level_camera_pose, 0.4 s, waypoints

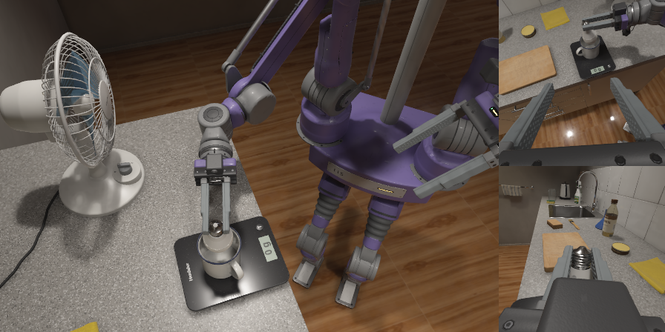R -64 616 359, 5 10 -99, -100 0 -5, 25. L 243 459 370, -73 68 -10, -9 5 100, 80. Camera 797, 0 78 63, 100 1 0
R484654340505510401400500495025 L561615342427568490491505600080

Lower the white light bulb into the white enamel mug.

R484666340505511401400500495020
